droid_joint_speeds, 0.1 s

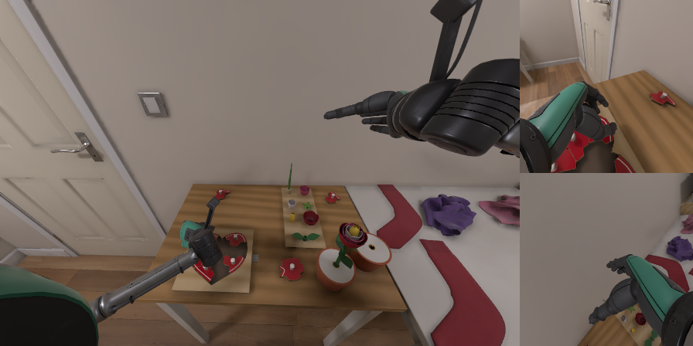R joints 83 49 -61 130 -147 83 -36, 516 -64 457, 63 67 -39, 71 -70 -6, 96, tips 15 -12 123, 21 106 124, 4 106 125, -13 107 122, -28 104 102. L joints -2 43 -29 124 -20 -96 145, 416 313 64, 65 4 -76, 5 -100 -1, 22, tips 15 -21 124, 15 -73 125, 6 -43 74, -10 -41 64, -22 -39 59. Torso joints 311. Camera 112 23 580, 76 21 -61, 26 -97 -2

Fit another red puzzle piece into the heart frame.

[0.00, 0.01, 0.00, 0.02, 0.00, 0.01, 0.01, 0.00, 0.000, 0.000, 0.000, 0.000, 0.000, 0.000, 0.000, 0.000, 0.000, 0.000, 0.000, 0.000, 0.000, 0.000, 0.000, 0.55, -0.20, 0.05, -0.62, 0.23, 0.31, -0.36, 0.77, 0.000, 0.000, 0.000, 0.000, 0.000, 0.000, 0.000, 0.000, 0.000, 0.000, 0.000, 0.000, 0.000, 0.000, 0.000, 0.002]
